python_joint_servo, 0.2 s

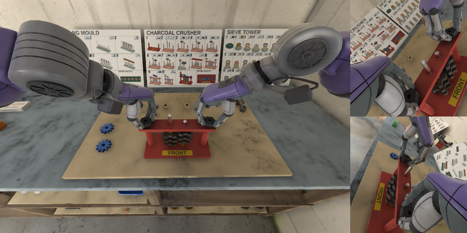R joints 136 60 -96 124 104 -54 -6, 427 -99 147, 0 0 -100, 36 93 0, 19, tips 18 31 124, 24 64 125, 6 66 125, -10 43 56. L joints 147 54 -106 137 72 -61 60, 428 85 148, 1 0 -100, -86 51 -1, 24, tips 15 -28 124, 24 -67 125, 5 -68 125, -11 -43 56. Torso joints 366. Base. Head 0 45. Camera 186 1 407, 71 0 -71, 0 -100 0
right.servo_j([2.369, 1.051, -1.682, 2.173, 1.808, -0.950, -0.109])
right.gripper.move(0.019)
right.move_thumb(0.018, 0.031, 0.124)
right.move_index(0.024, 0.064, 0.125)
right.move_middle(0.006, 0.066, 0.125)
right.move_ring(-0.010, 0.043, 0.056)
left.servo_j([2.561, 0.941, -1.846, 2.387, 1.261, -1.061, 1.044])
left.gripper.move(0.024)
left.move_thumb(0.015, -0.028, 0.124)
left.move_index(0.024, -0.067, 0.125)
left.move_middle(0.005, -0.068, 0.125)
left.move_ring(-0.011, -0.043, 0.056)
torso.move(0.366)
base.move(0.000, 0.000, 0.000)
head.move(-0.001, 0.786)

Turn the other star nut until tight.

right.servo_j([2.415, 1.069, -1.716, 2.263, 1.593, -0.947, 0.286])
right.gripper.move(0.005)
right.move_thumb(0.016, 0.055, 0.115)
right.move_index(0.021, 0.052, 0.121)
right.move_middle(0.006, 0.052, 0.120)
left.servo_j([2.552, 0.984, -1.854, 2.324, 1.426, -0.923, 0.655])
left.gripper.move(0.009)
left.move_thumb(0.016, -0.050, 0.116)
left.move_index(0.022, -0.055, 0.122)
left.move_middle(0.005, -0.056, 0.121)
